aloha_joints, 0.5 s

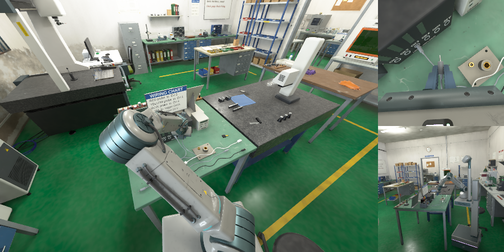R joints -61 45 -63 117 69 28 -29, 583 72 137, 42 -12 -90, -27 -96 1, 11. Torso joints 580. Base. Head -10 42. Camera 6 136 748, 73 -13 -67, -17 -98 0
[-1.057, 0.793, -1.095, 2.050, 1.199, 0.487, -0.509, 0.10, 0.580, 0.000, 0.000, 0.000, -0.174, 0.733]

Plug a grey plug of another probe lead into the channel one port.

[-0.909, 0.787, -0.745, 2.021, 1.537, 0.351, -1.111, 0.00, 0.581, 0.000, 0.000, 0.000, -0.174, 0.733]
